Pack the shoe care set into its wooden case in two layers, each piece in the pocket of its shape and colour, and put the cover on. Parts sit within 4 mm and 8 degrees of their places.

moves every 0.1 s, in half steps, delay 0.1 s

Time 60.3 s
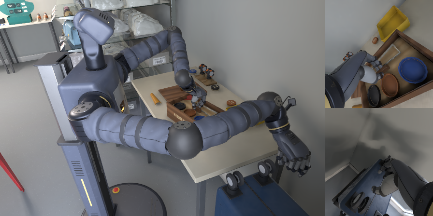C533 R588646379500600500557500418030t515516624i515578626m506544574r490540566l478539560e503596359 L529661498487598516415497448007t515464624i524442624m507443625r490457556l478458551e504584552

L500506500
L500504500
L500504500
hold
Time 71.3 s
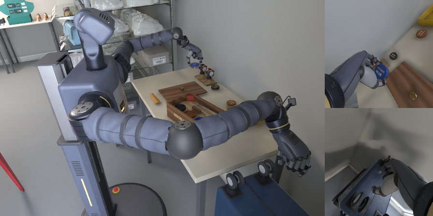C533 R588646379500600500557500418030t515516624i515578626m506544574r490540566l478539560e503596359 L537639584502600501401502488031t515486624i515424625m506455562r490458556l478458551e434609593

L493502393498516499500
L493504393498516499500
L493504393500516500500
L493506393500516500500
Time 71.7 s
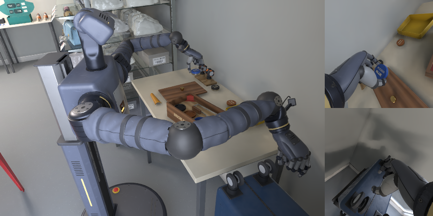C533 R588646379500600500557500418030t515516624i515578626m506544574r490540566l478539560e503596359 L535640560503600500400503500031t515486624i515424625m506455562r490458556l478458551e438606593

L493506393498516499500
L491508394498516499500
L493508394500516500500
L493510394500516500500e561464487
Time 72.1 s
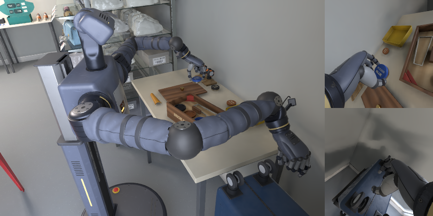C533 R588646379500600500557500418030t515516624i515578626m506544574r490540566l478539560e503596359 L534642536503600500401503512031t515486624i515424625m506455562r490458556l478458551e449602592

L493512393499516497500e568458480
L493510394499514497500
L491512394498516499500
L493514394498516499500
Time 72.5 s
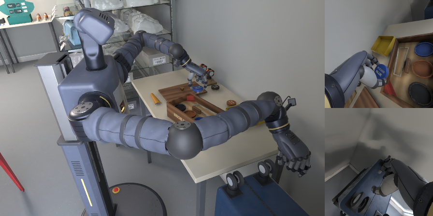C533 R588646379500600500557500418030t515516624i515578626m506544574r490540566l478539560e503596359 L533644513504600499403504524031t515486624i515424625m506455562r490458556l478458551e466593587

L493514394500516500500
L493516394500516500500e590470439
L495516395499516497500e586472431
L495514408499514497500
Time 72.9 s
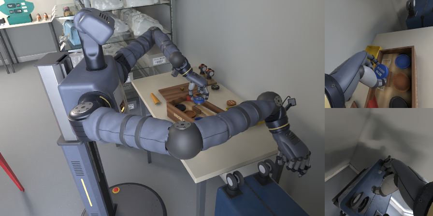C533 R588646379500600500557500418030t515516624i515578626m506544574r490540566l478539560e503596359 L531648489504600499407504536031t515486624i515424625m506455562r490458556l478458551e485587574

L494512429498510499500
L496508454498506499500
L499502479498504499500
L498500493500502500500
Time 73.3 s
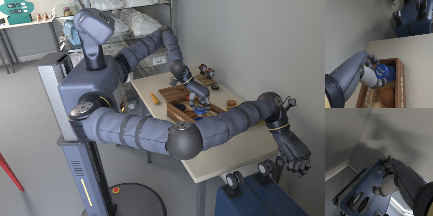C533 R588646379500600500557500418030t515516624i515578626m506544574r490540566l478539560e503596359 L531650475505600498409505542031t515486624i515424625m506455562r490458556l478458551e494586566

L499500497
hold
hold
hold
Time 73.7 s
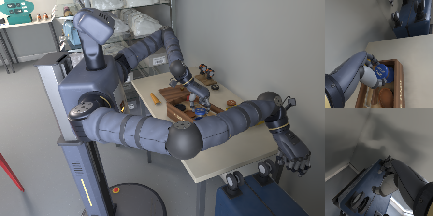C533 R588646379500600500557500418030t515516624i515578626m506544574r490540566l478539560e503596359 L530651475505600498410505542031t515486624i515424625m506455562r490458556l478458551e495586565

L500518500499500497500
L500536500500500494500
L500536500
L500524500
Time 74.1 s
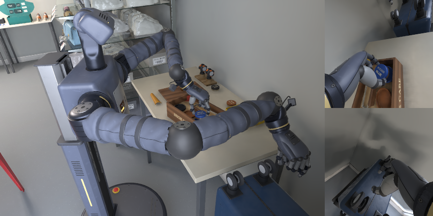C533 R588646379500600500557500418030t515516624i515578626m506544574r490540566l478539560e503596359 L531656475508600498410508542031t515486624i515424625m506455562r490458556l478458551e496590565

L500520500
L500518500
L500514500
L500510500
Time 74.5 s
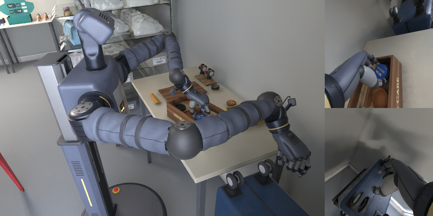C533 R588646379500600500557500418030t515516624i515578626m506544574r490540566l478539560e503596359 L531660475508600498410508542031t515486624i515424625m506455562r490458556l478458551e497593565

L500508500e502496494
Le501496496
L500500500
hold
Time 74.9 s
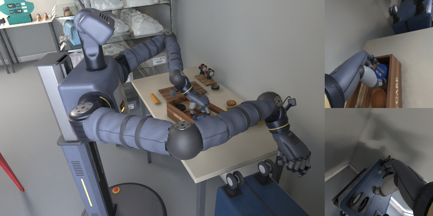C533 R588646379500600500557500418030t515516624i515578626m506544574r490540566l478539560e503596359 L531661474508600498410508542031t515486624i515424625m506455562r490458556l478458551e497593564

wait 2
L498500499t501490499i501509499
Lt501500500i500501500
Lt500502500i500499500
Lt500503500i500497500
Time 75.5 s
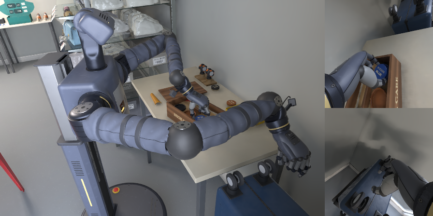C533 R588646379500600500557500418030t515516624i515578626m506544574r490540566l478539560e503596359 L531661475508600498410508542033t516487624i515423626m506455562r490458556l478458551e497593564

Lt499503500i500496500
Lt500503500i500495500m500501503r500501502l500501501
Lt500501500m500501506r501503503l501503503
Lr500501506l501502505
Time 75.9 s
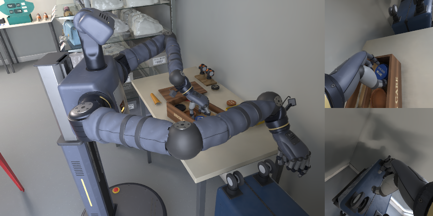C533 R588646379500600500557500418030t515516624i515578626m506544574r490540566l478539560e503596359 L531661475508600498410508542038t515490624i515418625m506455564r490458557l478459551e497593564

Lm500500506r500501504
Lm500500506r500500503
Lm500501505r500500502l500499503
Lr500500502
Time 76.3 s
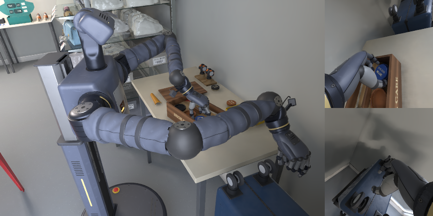C533 R588646379500600500557500418030t515516624i515578626m506544574r490540566l478539560e503596359 L531661475508600498410508542038t515490624i515417625m506456572r490460562l479461556e497593564

Lr500500502
L503492503t500503500i500496500m500500501r500500502l500500501
L505478510r500500502
L518466523r500500502l500501501
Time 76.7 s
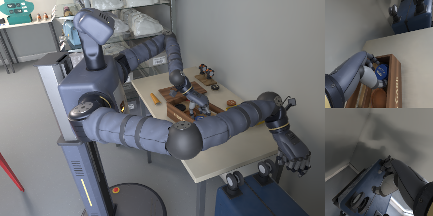C533 R588646379500600500557500418030t515516624i515578626m506544574r490540566l478539560e503596359 L531660475508600498410508542040t515491624i515415626m506457574r490460564l478460558e496592565

L535462541501502503500
L549464556501504503500
L558472566501504503500l501500501e455486540
L565480572501504503500e463494530
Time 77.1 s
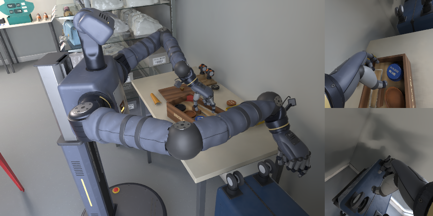C533 R588646379500600500557500418030t515516624i515578626m506544574r490540566l478539560e503596359 L539653485506600499410506544043t515493624i515413625m506457574r490460566l478461559e487588573

L567484573501504503500e468498525
L567490571499504502500
L567494571501504503500
L567500573501504503500
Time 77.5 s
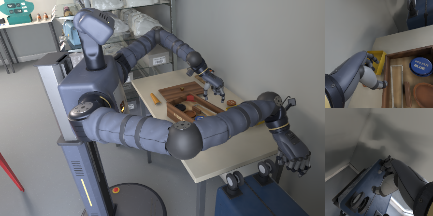C533 R588646379500600500557500418030t515516624i515578626m506544574r490540566l478539560e503596359 L554650501504600499412504547043t515493624i515413625m506457574r490460566l479461560e482589577

L567504573501504503500
L569512573
L567516571502502501500
L564526567501504503500e521512486
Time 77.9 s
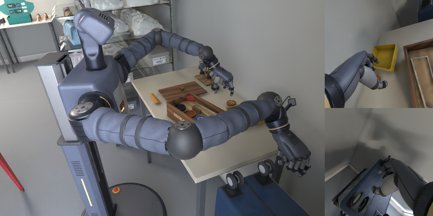C533 R588646379500600500557500418030t515516624i515578626m506544574r490540566l478539560e503596359 L569651517502600499413502548043t515493624i515413625m506457574r490460566l479461560e484593577

L563536565501504503500
L551542555502504501500
L534542537
L518530521502502501500
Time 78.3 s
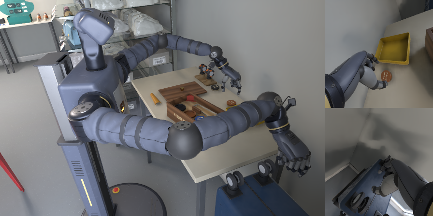C533 R588646379500600500557500418030t515516624i515578626m506544574r490540566l478539560e503596359 L581659530500600500414500551043t515493624i515413625m506457574r490460566l479461560e489598573

L506516508
L502506501
L500502500
hold
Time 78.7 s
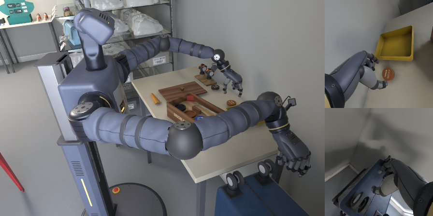C533 R588646379500600500557500418030t515516624i515578626m506544574r490540566l478539560e503596359 L583663532499600500414499552043t515493624i515413625m506457574r490460566l479461560e490599572

hold
hold
L500530500
L500560500501498498500
L500562500
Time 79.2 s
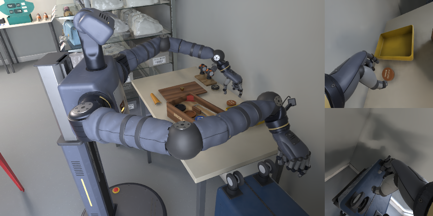C533 R588646379500600500557500418030t515516624i515578626m506544574r490540566l478539560e503596359 L582667532500600500414499551043t515493624i515413625m506457574r490460566l479461560e490602572

L500546500
L500528500
L498514499
L498506499
